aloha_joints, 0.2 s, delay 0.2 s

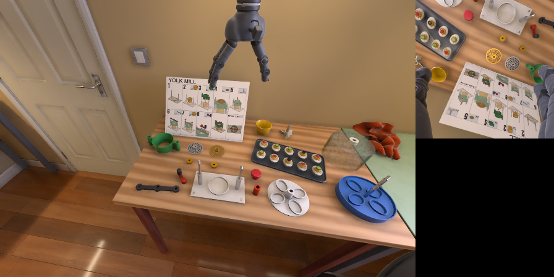R joints 148 34 -128 112 -72 42 69, 666 -205 390, -1 0 -100, 0 100 0, 152, tips 0 -92 177, 15 90 178, -15 90 178. Torso joints 657. Base. Camera 144 -13 619, 73 -12 -67, -17 -99 0
[2.587, 0.585, -2.241, 1.962, -1.254, 0.733, 1.209, 1.00, 0.000, -0.092, 0.177, 0.015, 0.090, 0.178, -0.015, 0.090, 0.178, 0.657, 0.000, 0.000, 0.000]

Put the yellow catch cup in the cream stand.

[2.586, 0.584, -2.241, 1.959, -1.254, 0.733, 1.208, 1.00, 0.000, -0.092, 0.177, 0.015, 0.090, 0.178, -0.015, 0.090, 0.178, 0.657, -0.055, -0.059, -0.056]
